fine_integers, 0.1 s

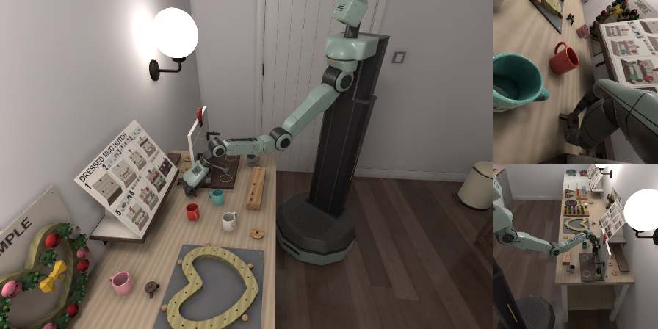R 818 -290 32, 5 -40 -92, 99 11 0, 19, tips 20 29 148, 20 82 150, 8 52 83, -13 49 74. Base. Camera 1325 604 896, -58 -58 -58, -71 71 -1
81819,-28994,3180,18765,20849,-3918,1889,1964,2891,14836,2038,8193,14994,834,5187,8331,-1325,4850,7377,0,0,0

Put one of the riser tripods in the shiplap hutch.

81000,-28298,3876,19071,20493,-4222,430,2063,4152,14545,2209,6913,14698,834,5187,7931,-1325,4950,7077,1,0,1
